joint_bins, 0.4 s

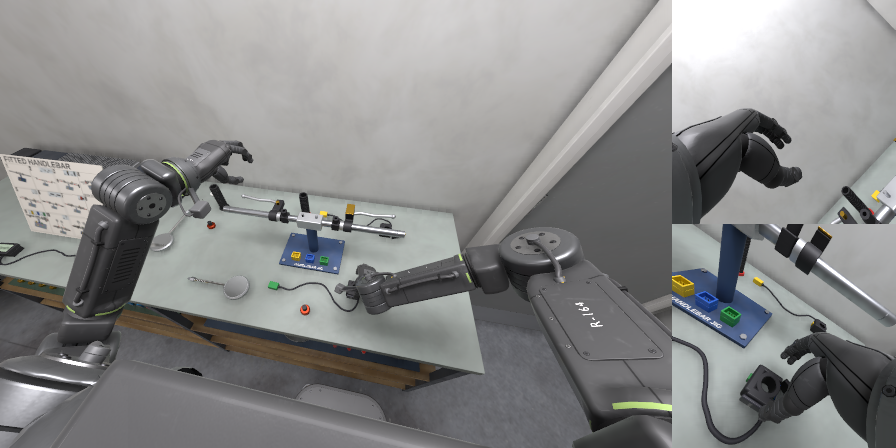R joints 74 15 -127 101 19 -63 129, 445 6 64, 1 18 -98, 100 -5 0, 67, tips 12 -1 105, 20 79 106, 5 79 106, -8 33 56, -17 32 50. L joints 3 45 18 135 49 -58 12, 493 292 422, 62 -16 -77, -74 20 -64, 34, tips 12 -16 105, 20 -62 106, 5 -63 105, -8 -34 55, -18 -33 49. Torso joints 913. Base. Head 11 50. Camera 129 16 719, 63 12 -76, 19 -98 0

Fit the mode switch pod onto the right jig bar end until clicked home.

108 124 133 106 117 136 122 213 128 128 128 128 128 128 128 128 128 128 128 128 128 128 128 128 128 128 128 128 128 128 105 128 128 128 128 128 128 128 128 128 128 128 128 128 128 128 128 128 128 128 128 128
